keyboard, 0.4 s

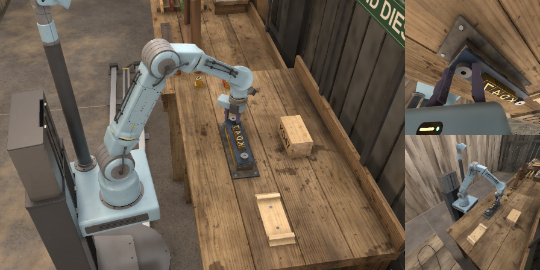R 135 1016 1175, 0 100 -1, 88 0 -47, 36. Base. Camera 1084, 0 68 73, 100 0 0

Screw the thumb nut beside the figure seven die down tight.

> d4 w2 q8
